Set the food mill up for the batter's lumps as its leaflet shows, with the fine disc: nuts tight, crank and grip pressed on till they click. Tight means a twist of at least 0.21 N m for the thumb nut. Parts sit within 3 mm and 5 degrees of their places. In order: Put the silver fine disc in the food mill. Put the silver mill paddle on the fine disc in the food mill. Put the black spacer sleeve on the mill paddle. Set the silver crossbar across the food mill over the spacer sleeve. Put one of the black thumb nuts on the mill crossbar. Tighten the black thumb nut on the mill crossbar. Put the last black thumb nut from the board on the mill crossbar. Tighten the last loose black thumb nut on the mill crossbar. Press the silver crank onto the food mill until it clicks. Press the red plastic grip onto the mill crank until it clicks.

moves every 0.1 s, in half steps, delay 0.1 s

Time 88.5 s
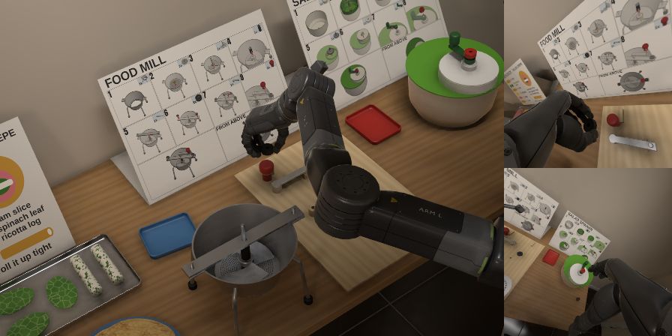C544 R617728576500600500459500591096t515488623i521606624m504606625r487607622l472604602e693719572 L492803574500600501594501465020t516471624i521435625m504435626r487441622l472439609e527755488

L469458418497462499500e495484461
L469458418498462501500e495488461
L469460421498462501500e497492460
L468458419499462498500
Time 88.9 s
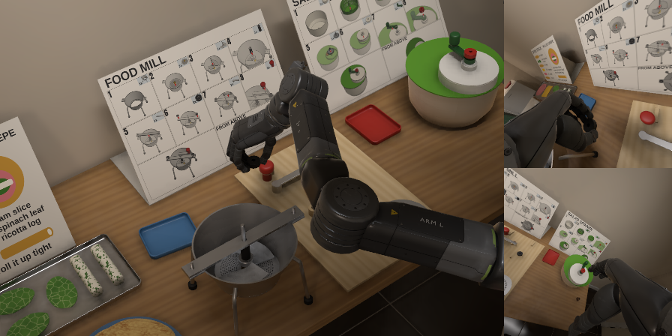C544 R617728576500600500459500591096t515488623i521606624m504606625r487607622l472604602e694719572 L485795557499600501600501493020t516471624i521435625m504435626r487441622l472439609e525752478

L468460416499462498500
L469462418498462501500
L468464419498462501500
L468466419500462500500
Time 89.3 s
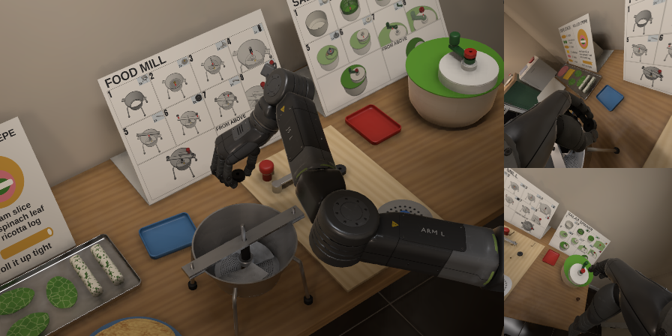C544 R617728576500600500459500591096t515488623i521606624m504606625r487607622l472604602e694719572 L477787539500600500598500522020t516471624i521435625m504435626r487441622l472439609e525751470

L469468421500462500500
L472470426498462501500e502490485
L475472431498462501500
L474474429500466500500t500489497i500507498
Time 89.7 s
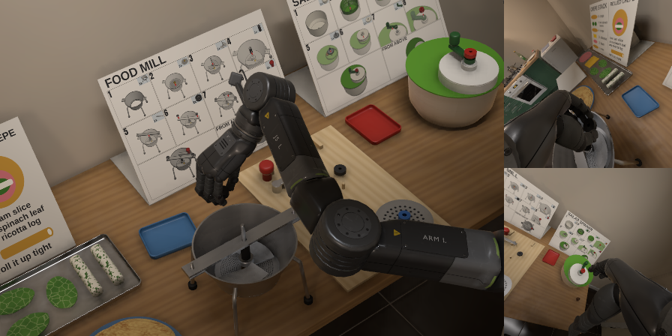C544 R617728576500600500459500591096t515488623i521606624m504606625r487607622l472604602e694719572 L470781523500600500588500548020t516471624i521435625m504435626r487441622l472439609e525750464

L470480423500468500500t499491497i500506498
L470494420498468501500t499492498i500505499m500504498
L472508423498466501500t500491498
L472518426500464500500t500490498
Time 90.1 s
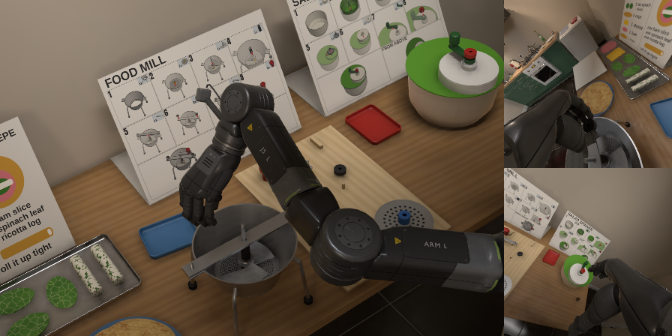C544 R617728576500600500459500591096t515488623i521606624m504606625r487607622l472604602e694719572 L464779506500600500573500569021t515471624i521436625m503435625r487441622l472439609e524751460

L474520429500466500500m501504499
L479520442500472500500
L485520460498480501500
L493522476498488501500
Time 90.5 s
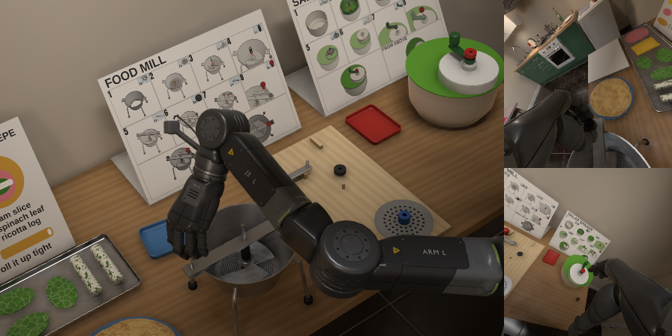C544 R617728576500600500459500591096t515488623i521606624m504606625r487607622l472604602e694719572 L458784493500600501555499583021t514471624i521436626m504435626r487441622l472439609e524754457

L499524487
L501514495
hold
hold
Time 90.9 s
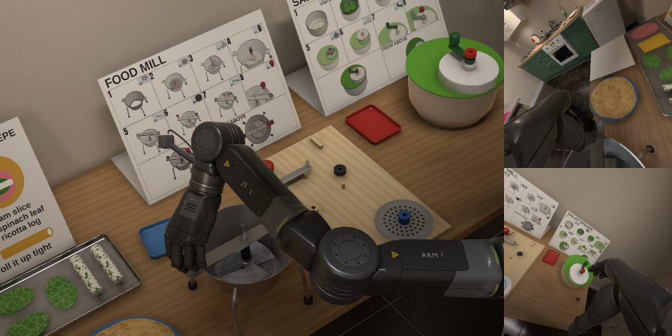C544 R617728576500600500459500591096t515488623i521606624m504606625r487607622l472604602e694719572 L457788490500600500552500585021t514471624i521436626m504435626r487441622l472439609e524756455

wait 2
L503500498t502490498i500506498m500505498
L503502498
L503504498
L504504500t501492498i499504499
L503504501
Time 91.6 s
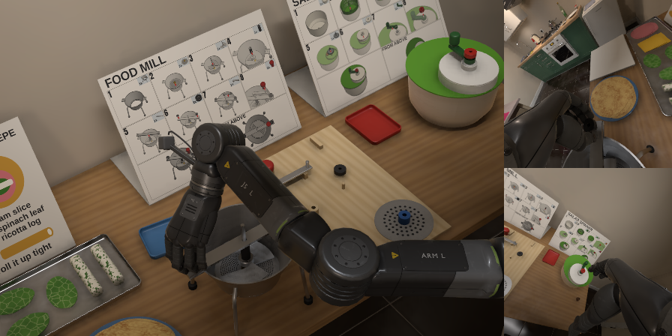C544 R617728576500600500459500591096t515488623i521606624m504606625r487607622l472604602e694719572 L457789490500600500552500585021t516471625i522436625m504435625r487441622l472439609e524757455

L502502499
Lt500491498
hold
hold
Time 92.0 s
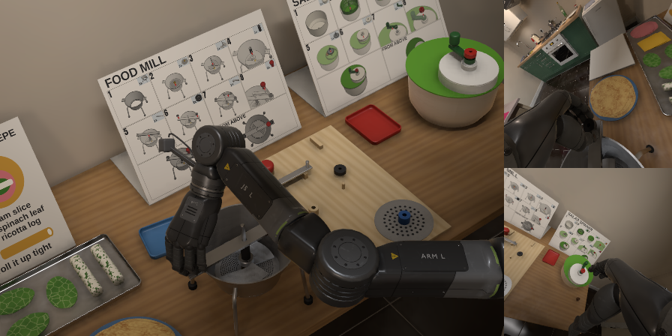C544 R617728576500600500459500591096t515488623i521606624m504606625r487607622l472604602e694719572 L457790490500600500552500585021t516471625i521436625m504435625r487441622l472439609e524757455

L503500498e500496500
L503502498e502494496
L503502501
L503504501500508500500
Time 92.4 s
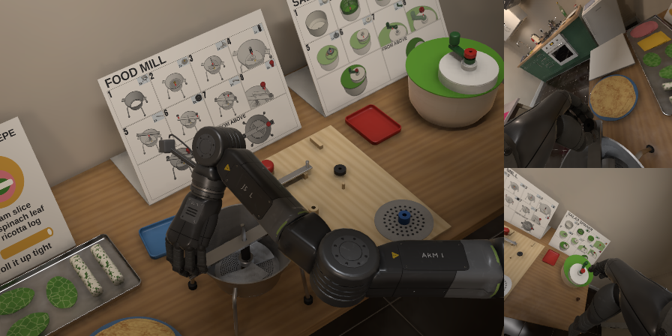C544 R617728576500600500459500591096t515488623i521606624m504606625r487607622l472604602e694719572 L457791490500600500552500585021t516471625i521436625m504435625r487441622l472439609e524757455

L504502500500542500500
L504498500500580500500
L504498500500600500500t499490497i500506498
L504498500500604500500t499489497
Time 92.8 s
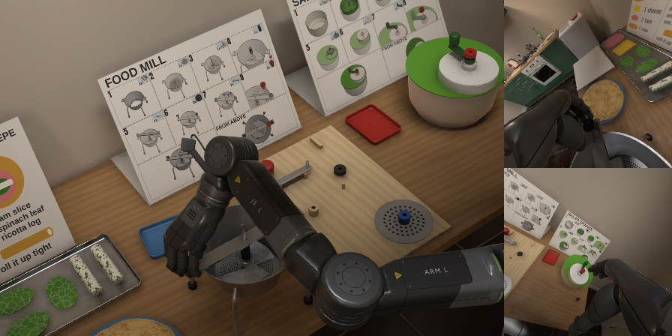C544 R617728576500600500459500591096t515488623i521606624m504606625r487607622l472604602e694719572 L457792491500600500581500558021t516471625i521436625m503435625r487441622l472439609e524761446

L504498500500604500500t499488496i500507498m501505498
L506498499502602499500
L506498499503602501500
L503496498501602502500t499488497
